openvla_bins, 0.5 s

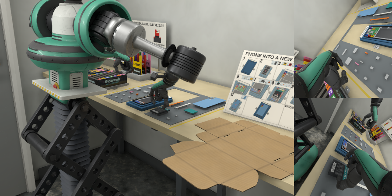R 53 36 1413, 2 94 33, -56 -26 79, 39, tips 15 10 114, 15 84 115, 6 44 74, -10 40 66, -22 40 59. L -125 -127 1711, 1 94 33, -97 9 -23, 6, tips 18 -32 106, 18 -62 108, 6 -43 74, -10 -40 66, -21 -39 60. Base. Camera 522, -1 -95 -32

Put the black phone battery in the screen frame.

130 134 128 128 116 124 102 128 128 128 128 128 128 128 128 128 128 128 128 128 128 128 128 128 128 128 128 128 15 128 128 128 128 128 128 128 128 128 128 128 128 128 128 128 128 128 128
